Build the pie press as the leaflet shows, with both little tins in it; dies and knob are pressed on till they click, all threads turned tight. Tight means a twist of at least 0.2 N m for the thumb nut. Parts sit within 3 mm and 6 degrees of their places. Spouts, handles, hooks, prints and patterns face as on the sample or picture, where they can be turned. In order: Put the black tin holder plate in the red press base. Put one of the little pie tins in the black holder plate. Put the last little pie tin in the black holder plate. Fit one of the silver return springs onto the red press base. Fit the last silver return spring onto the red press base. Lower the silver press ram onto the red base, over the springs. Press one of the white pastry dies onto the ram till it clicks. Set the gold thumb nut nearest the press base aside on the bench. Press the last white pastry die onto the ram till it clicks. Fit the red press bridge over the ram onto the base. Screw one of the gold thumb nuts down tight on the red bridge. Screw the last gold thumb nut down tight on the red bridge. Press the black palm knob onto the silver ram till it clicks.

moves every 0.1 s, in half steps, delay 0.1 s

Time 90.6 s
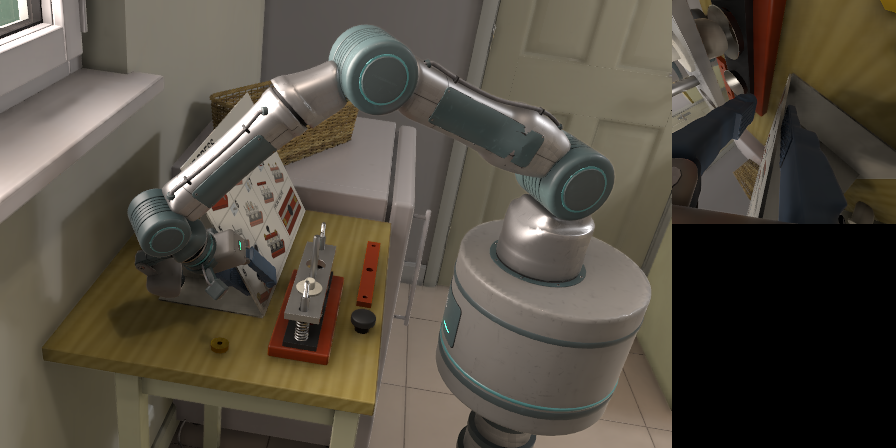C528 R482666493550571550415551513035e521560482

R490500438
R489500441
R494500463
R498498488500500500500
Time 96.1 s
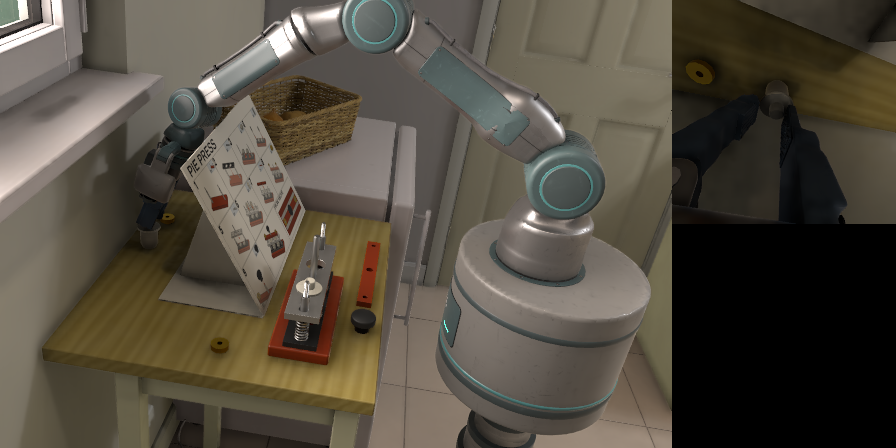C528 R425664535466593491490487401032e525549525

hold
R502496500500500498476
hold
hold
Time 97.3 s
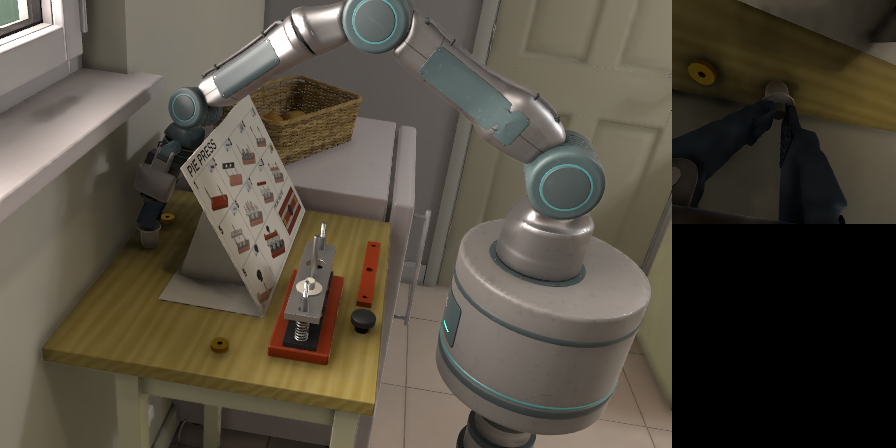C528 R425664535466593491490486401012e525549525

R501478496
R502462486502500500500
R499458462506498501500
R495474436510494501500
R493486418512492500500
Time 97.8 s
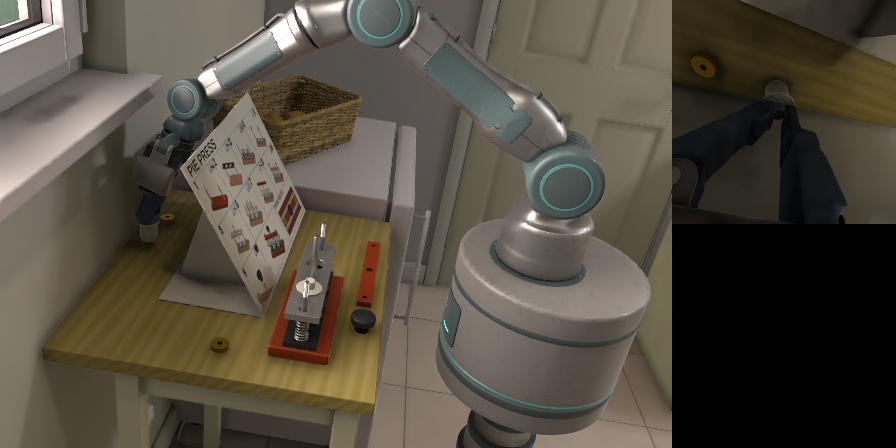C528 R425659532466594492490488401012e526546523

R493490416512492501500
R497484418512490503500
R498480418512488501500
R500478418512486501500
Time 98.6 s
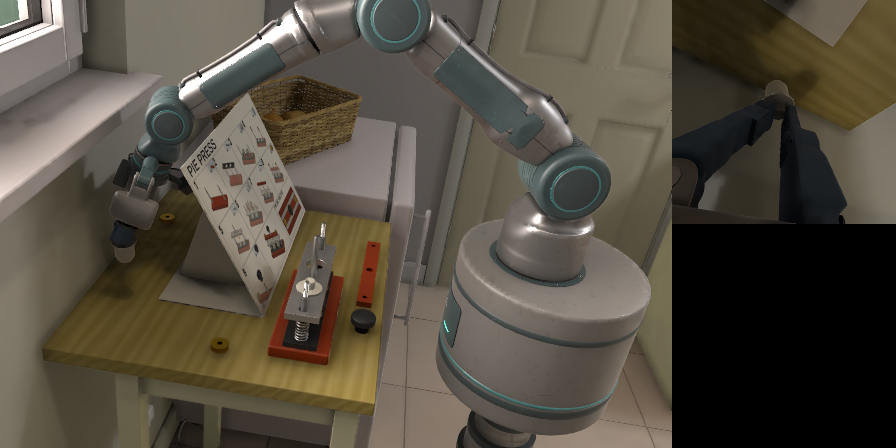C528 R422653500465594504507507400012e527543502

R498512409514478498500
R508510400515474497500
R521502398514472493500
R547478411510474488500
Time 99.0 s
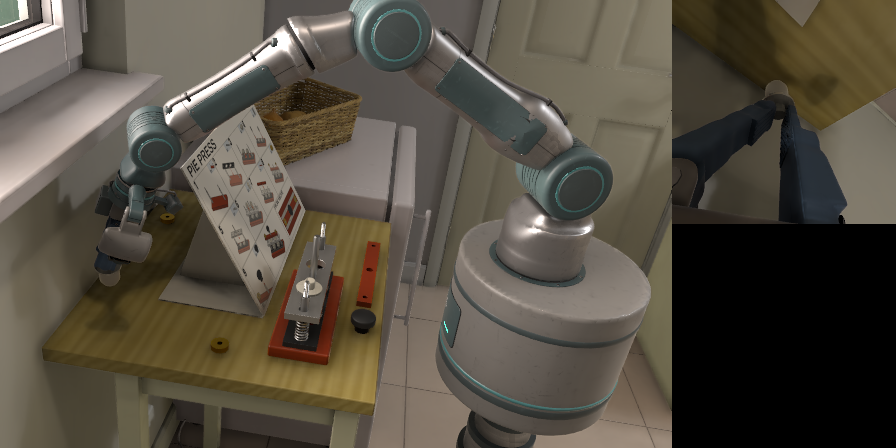C528 R422656481466594508523517404012e526547491

R570454434503478486500
R594430460493484484500
R609420481488488484500
R617416500483492485500
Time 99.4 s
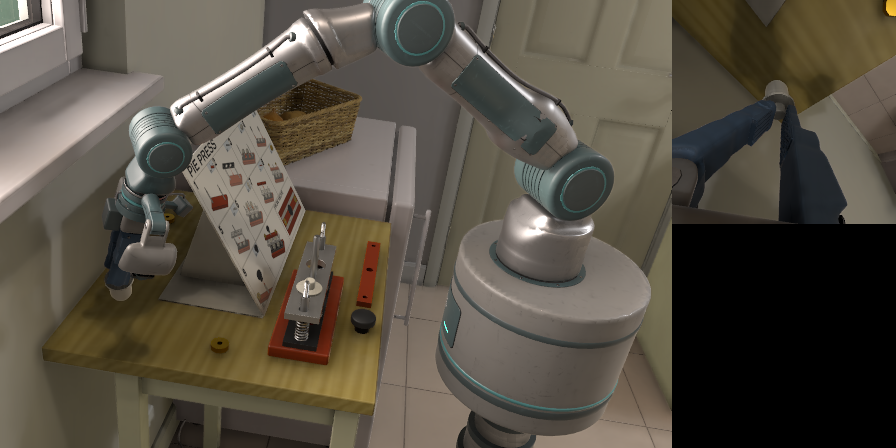C528 R434649466473596507539517410012e533540485

R620418514479496488500
R621426531479496489500
R621436545478494491500
R621452558478492496500
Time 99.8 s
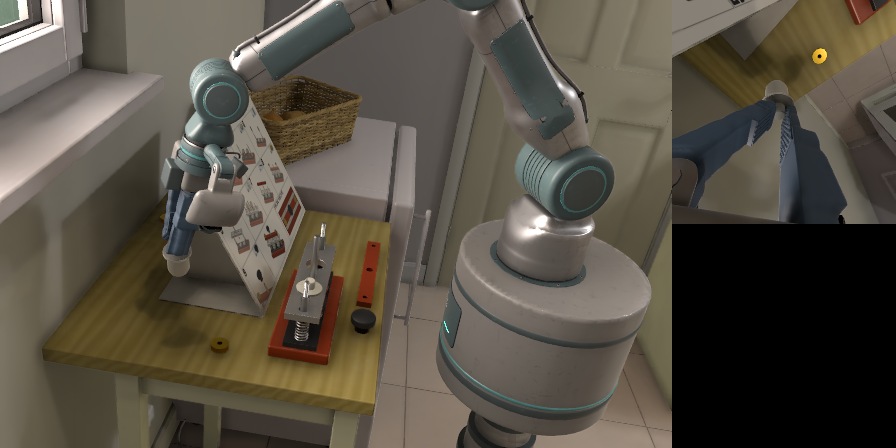C528 R458633467480598493544503410012e550521492

R618464571479492498500
R613476581483490498500
R606488586485490499500
R596500578488490500500
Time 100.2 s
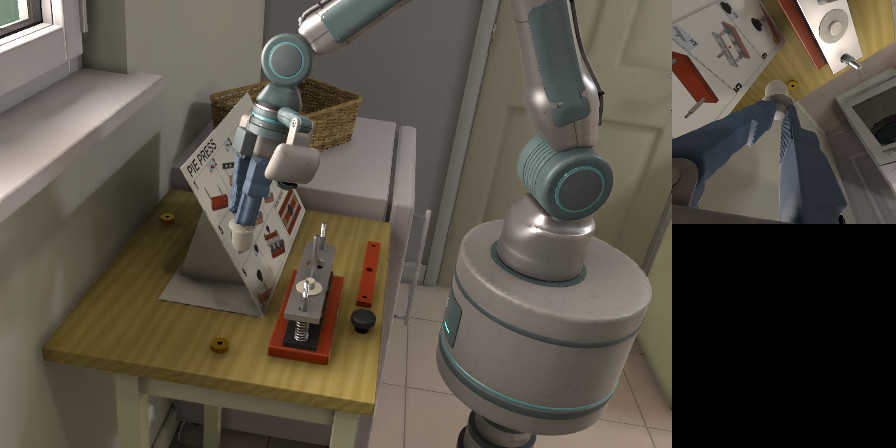C528 R481625480482596478550489414012e570508503

R586508567490492501500
R578516553495492501500
R573526542496492500500
R564534525496494500500
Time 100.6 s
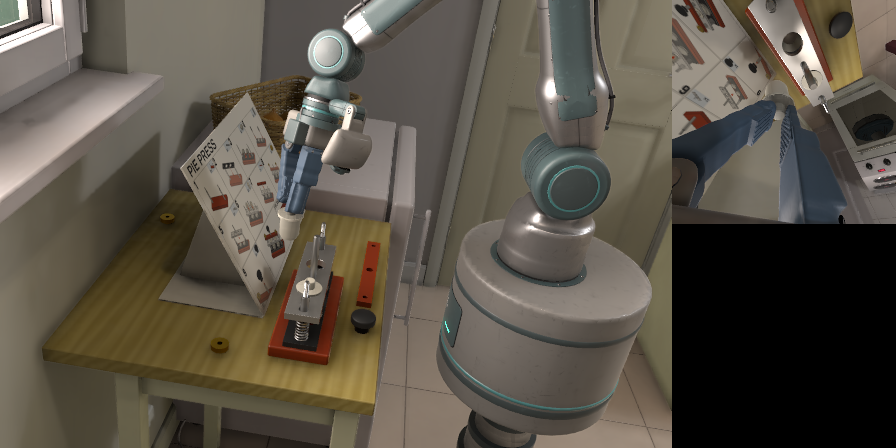C528 R499627493483594469555484418012e582504509

R552540512497496498500
R534538503498498499500
R520532499500498500500
R510518499
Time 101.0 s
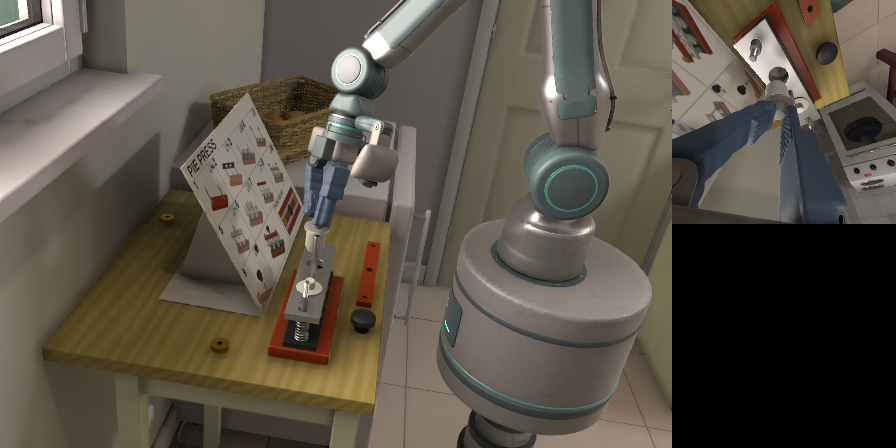C528 R509634496484593466558481421012e583504511

hold
hold
hold
hold
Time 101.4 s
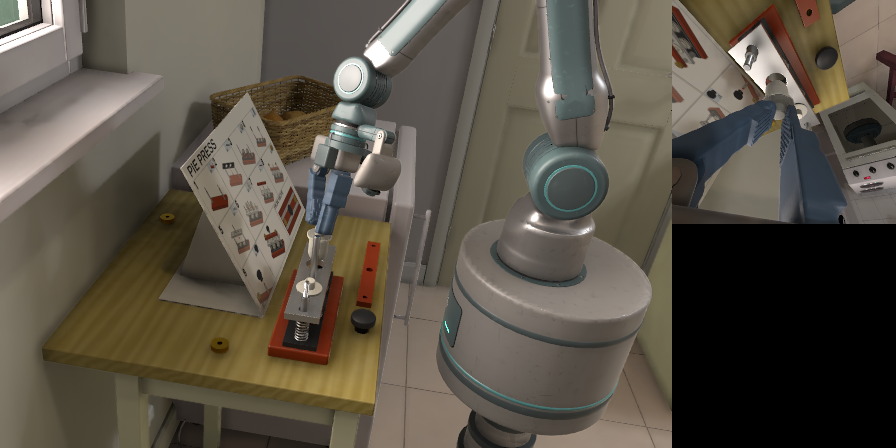C528 R510637496484593466559481421012e582504511

R501514498
R501530498498500499500
R503540499
R502538501
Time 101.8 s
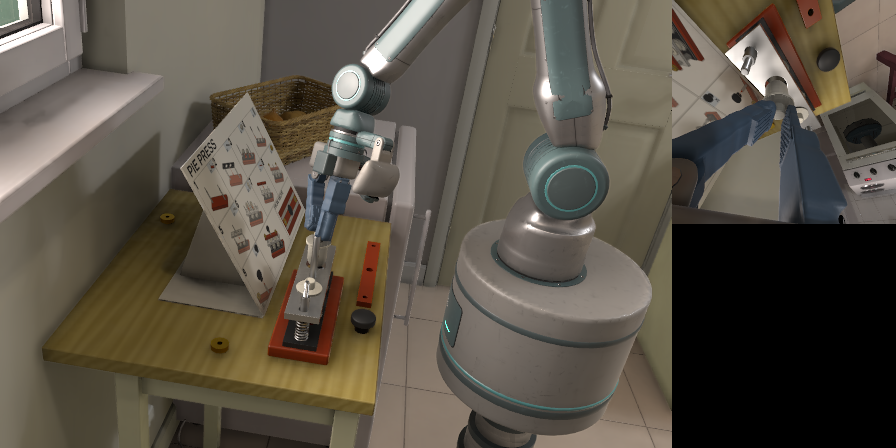C528 R510641496485593466558481421012e579505511

R503536499
R503534499
R503528499
R502520501
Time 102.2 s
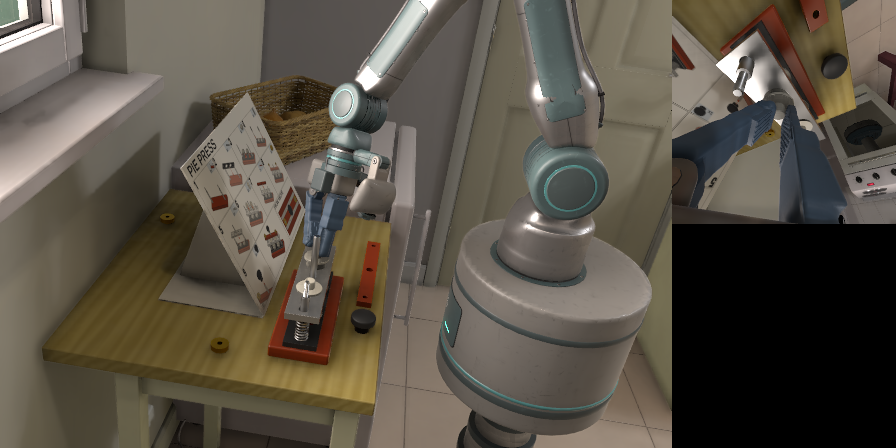C528 R510649496485593466558480421012e571508512

R500516500
R501516498
R502516497
R501522496500500500500
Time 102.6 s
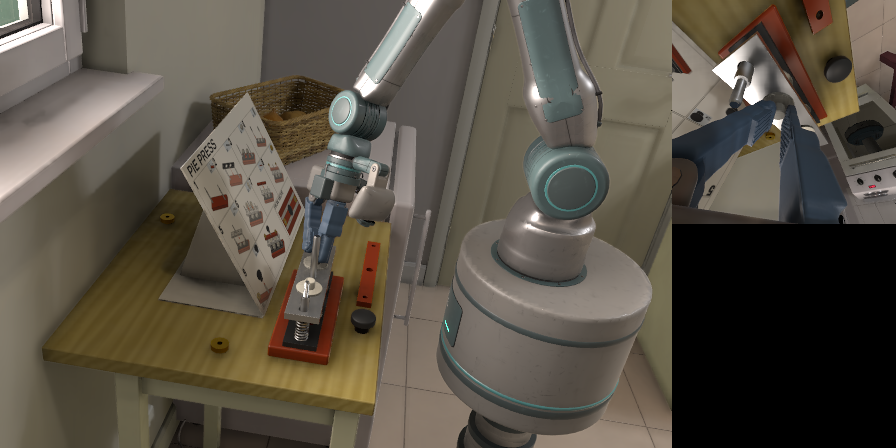C528 R510651496484593466558481421012e568509513

R499526494
R499530494
hold
R499528494
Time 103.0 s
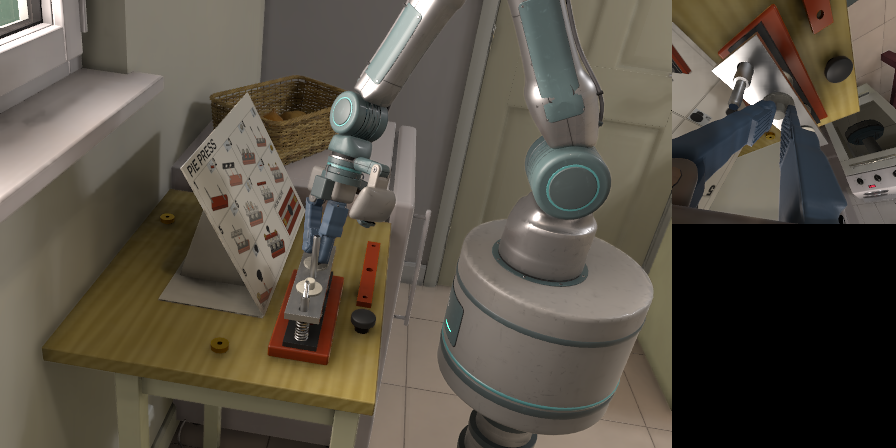C528 R510651496484592465559481421012e567510513

R501518496
R501508498
R501498498
R503492499
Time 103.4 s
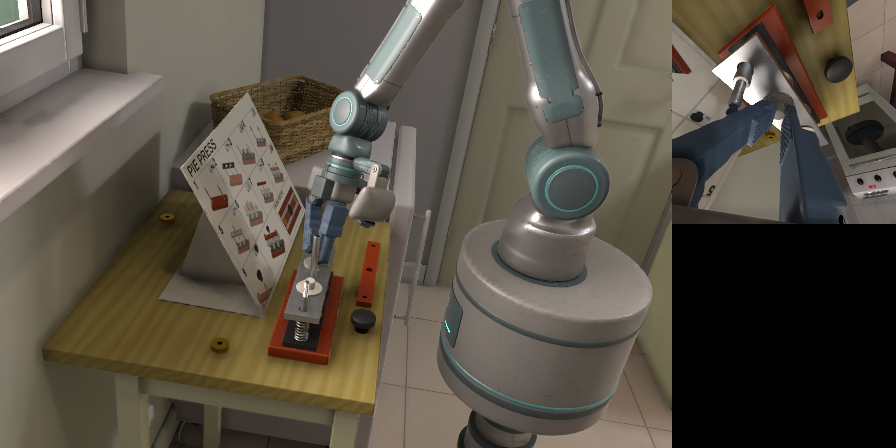C528 R510651496484593466558481421012e568509513

R503488499
R503486499
hold
hold
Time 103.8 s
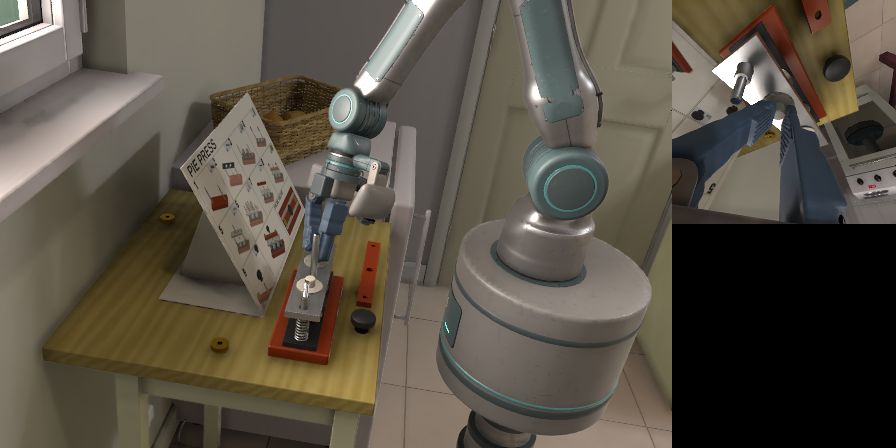C528 R510650496485593466558481421012e569509513

hold
R502502501
R502506501
hold
R503500499500500500515
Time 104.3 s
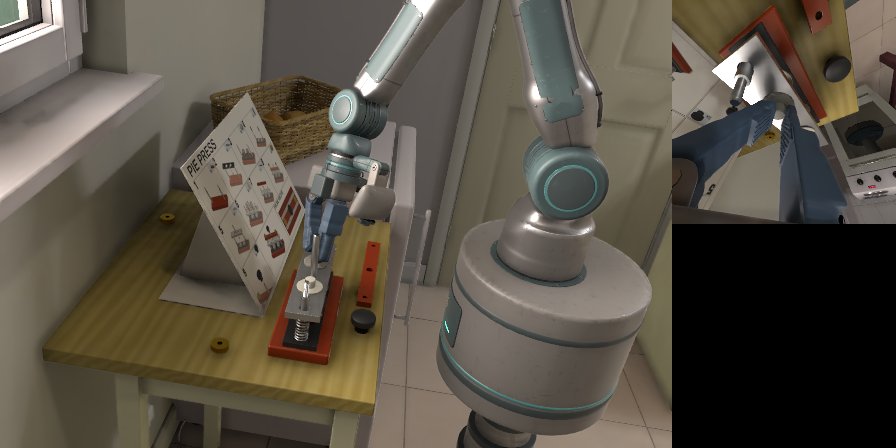C528 R510651496485593466559481421012e569509513

hold
hold
hold
hold
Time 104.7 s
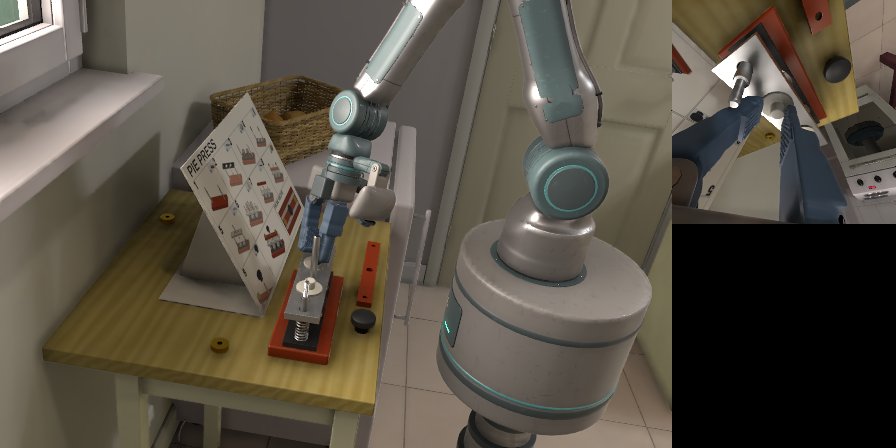C528 R510651496485593466559481421027e569509513

R502498497
R505496496
R505496496
hold
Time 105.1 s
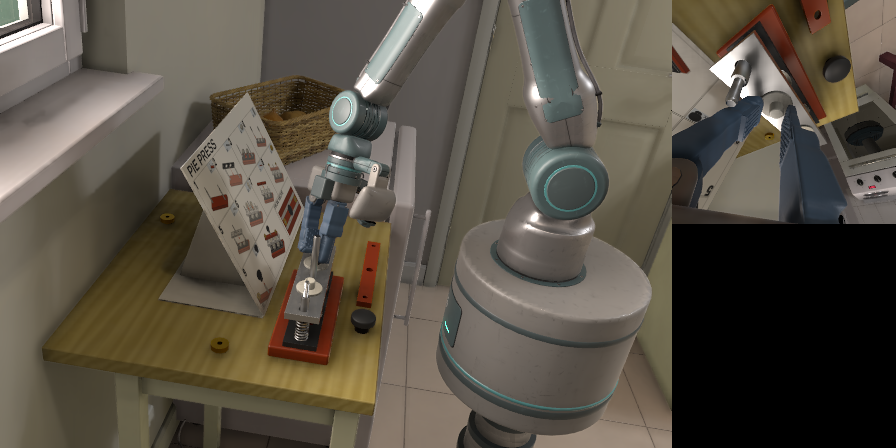C528 R510651496485593466559481421027e569509512

hold
hold
R503478499
R509458501
R532450502504492501500
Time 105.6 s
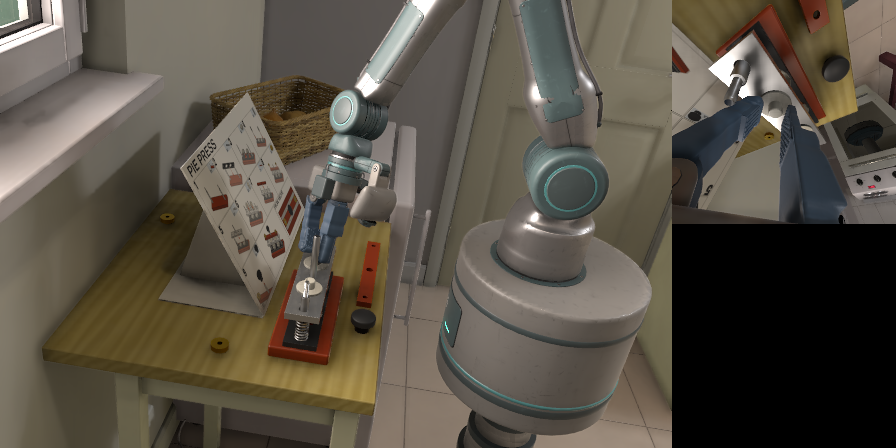C528 R510650496485593466558481421027e570508512

R558458507510482499513
R579476513517470497500
R588494526521460496500
R586518553522452493500
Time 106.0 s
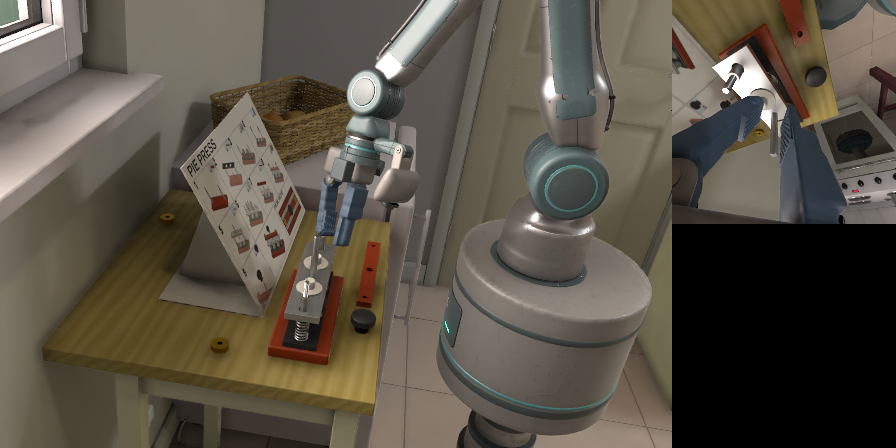C528 R520642497488595470567485427027e584504510

R576534577523446492500
R560552595524444491500
R547560599523444492500
R535566590520450491500
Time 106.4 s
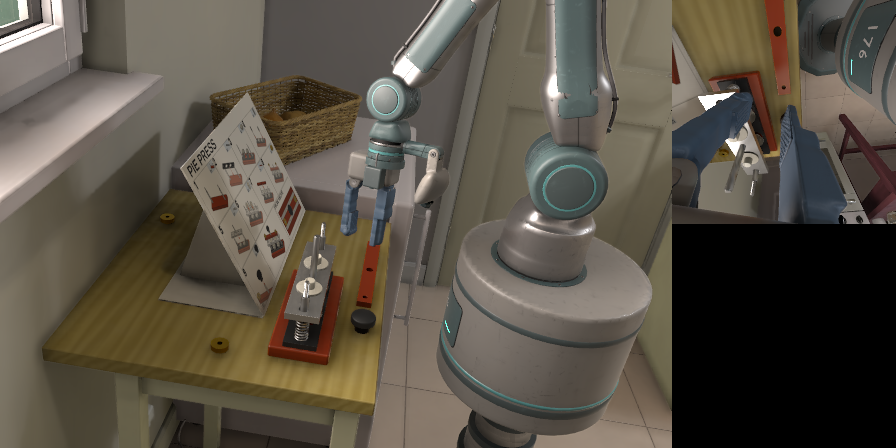C528 R535648511501599483588491454040e585503512

R523566577517458493500
R517566560513468496500
R514560542512478497500
R510548522508486499500
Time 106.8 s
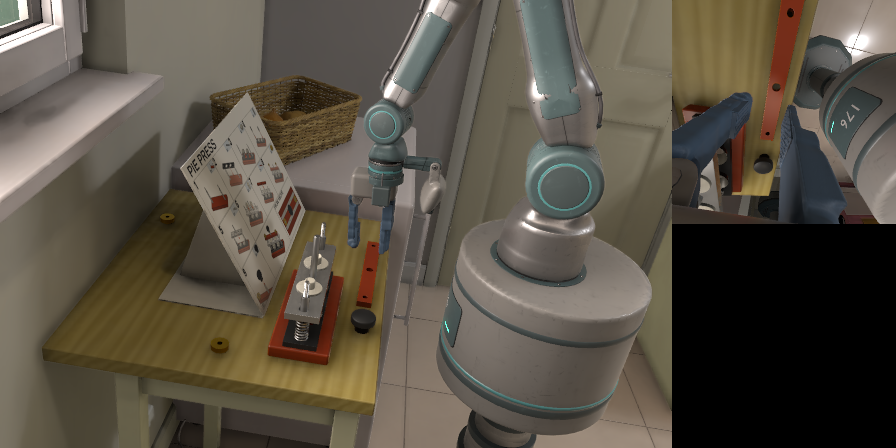C528 R540661526509599494598491481040e570509519

R506534511
R503518504
hold
R502500500
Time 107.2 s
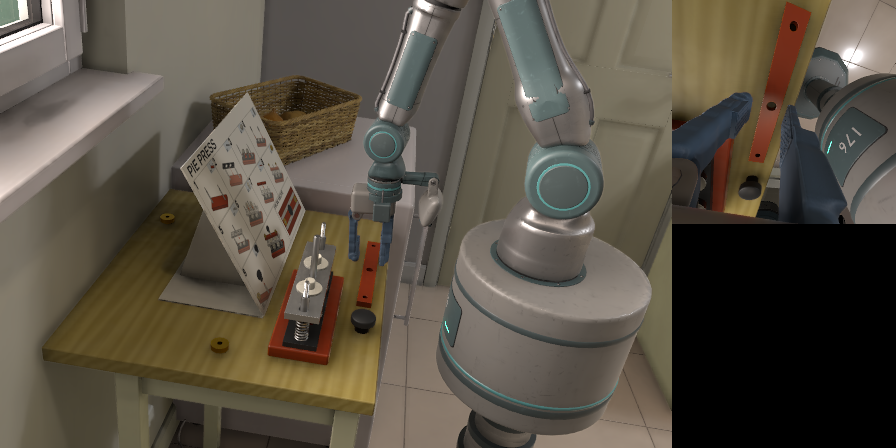C528 R542669530510600498599490487040e562513523

hold
R502502500
R502516498502498500500
R502532498
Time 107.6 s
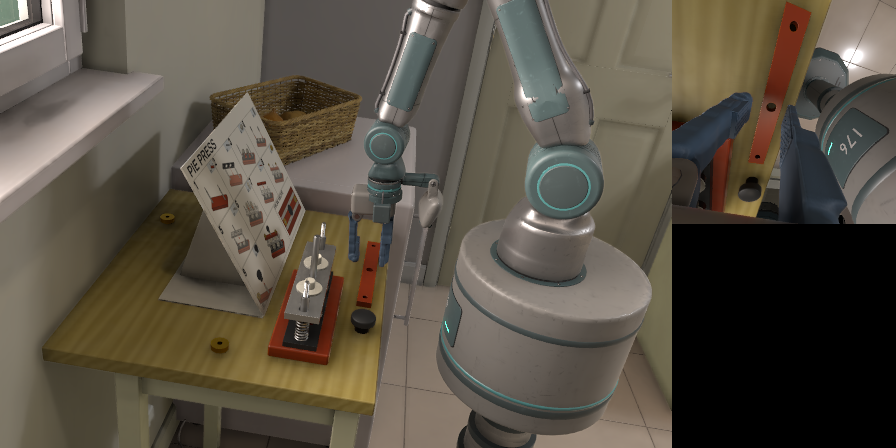C528 R542669530509600498599490487040e562514523

R502536498
R502528500
R500516500
R496504500
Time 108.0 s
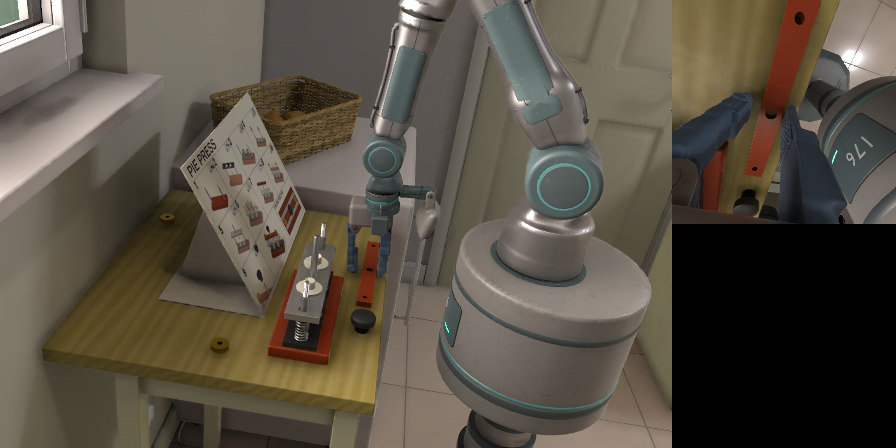C528 R542676529510599499599490488040e554518524

hold
hold
hold
R502500500500500500478
hold
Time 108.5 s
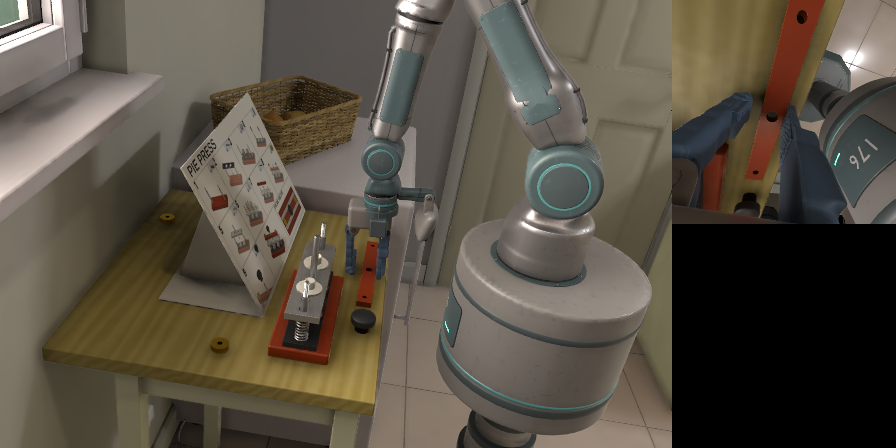C528 R541676530510600499599490488040e554519525

hold
hold
hold
hold
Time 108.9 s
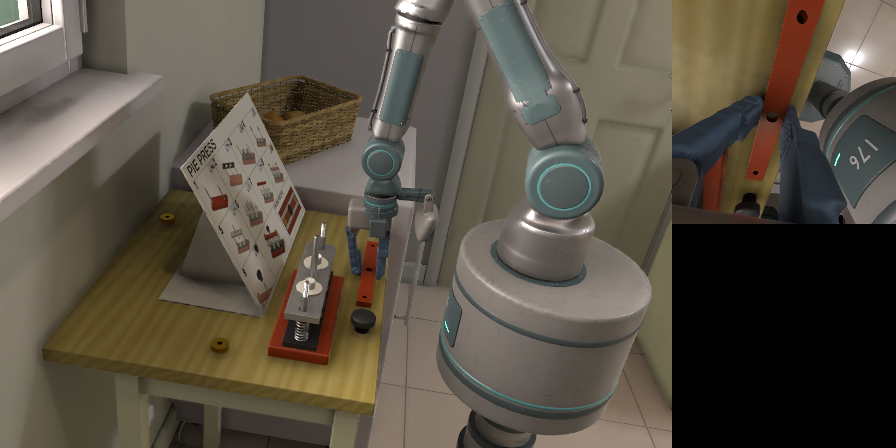C528 R541677530510600499599490488027e553519525

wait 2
R500478498
R497454494
R491426479
R486408463498498500500
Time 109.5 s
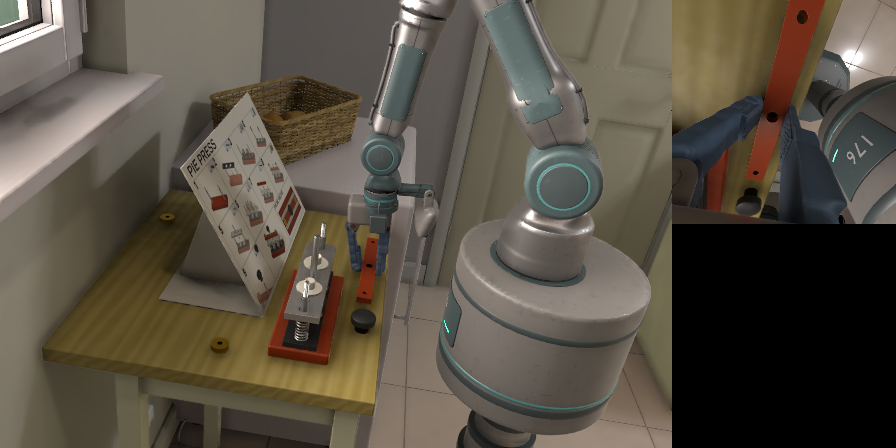C528 R541673529510600499599490488027e557516523

R477394446
R472392433498498500500
R465396423498498500500
R459400420
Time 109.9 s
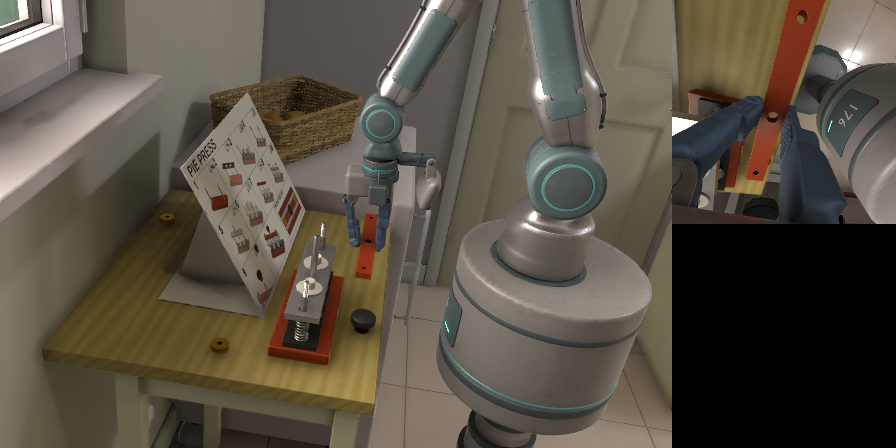C528 R537653520510600499599490489027e577506513

R451406419498498500500
R446412419
R440426419
R437442424
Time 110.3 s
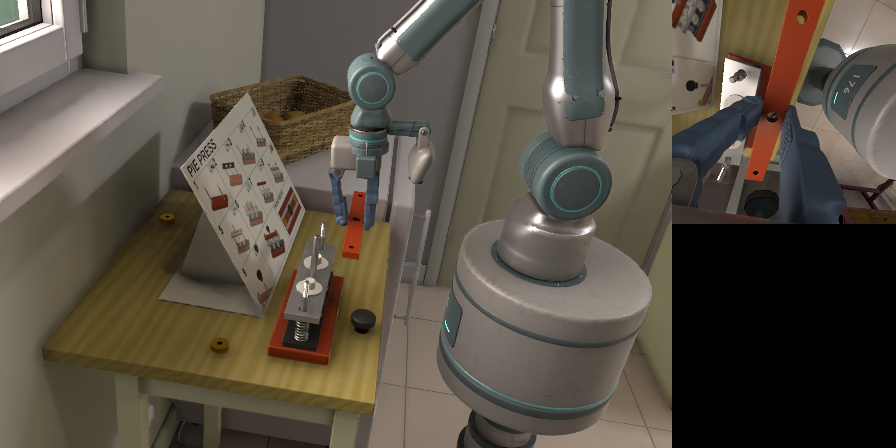C528 R527635504510600500599490490027e588503507

R439470433500502500500
R447492447
R467512467500502500500
R484518484
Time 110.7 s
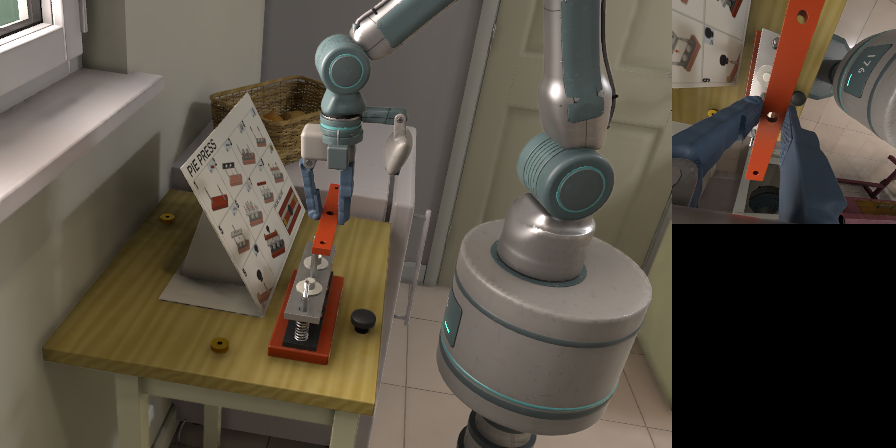C528 R515628490510599500599490489027e582504503

R496514496
hold
hold
hold
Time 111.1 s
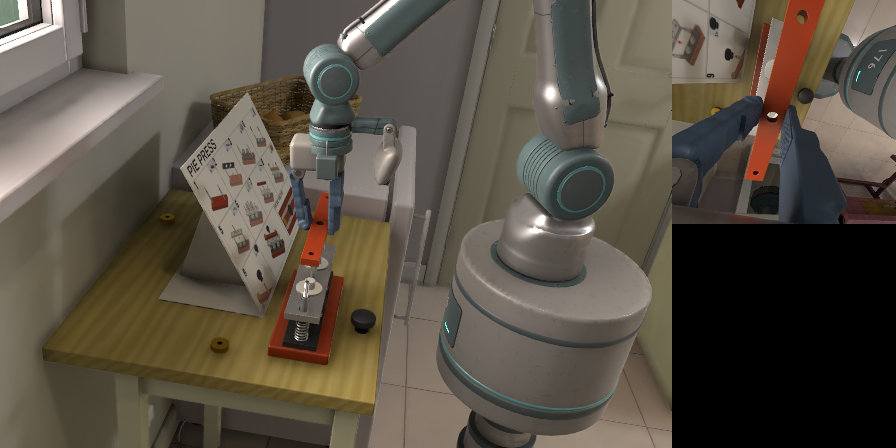C528 R513631488510599500599490489027e578505502

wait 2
R502498502
hold
R502496504
hold
R502496502
R502500500
